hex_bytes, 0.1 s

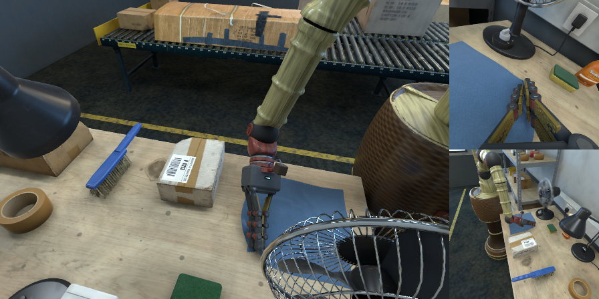R 86 551 279, -7 53 -84, -89 -42 -18, 3. Camera 576, 1 67 74, 100 -1 0

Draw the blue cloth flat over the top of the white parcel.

7F08447B47BB7C8890F46
